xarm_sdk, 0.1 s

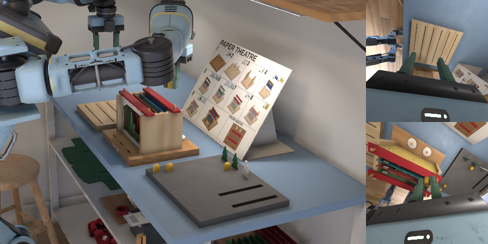R 542 -59 993, 0 0 -100, 69 -72 0, 17. L 449 302 1003, -1 1 -100, 100 6 -1, 55. Base. Camera -74 -1633 1535, 36 86 -36, 93 -37 3
right.set_servo_cartesian([542.3, -59.0, 993.0, -179.9, 0.2, 43.8])
right.set_gripper_position(131)
left.set_servo_cartesian([448.6, 301.9, 1002.7, -179.6, -0.3, 93.5])
left.set_gripper_position(421)
base.move(0.0, 0.0, 0.0)

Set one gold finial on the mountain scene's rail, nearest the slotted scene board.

right.set_servo_cartesian([536.8, -6.8, 1000.7, -179.9, 0.0, 43.9])
right.set_gripper_position(0)
left.set_servo_cartesian([448.8, 301.7, 1002.5, -179.6, -0.3, 93.5])
base.move(0.1, -0.2, 0.0)
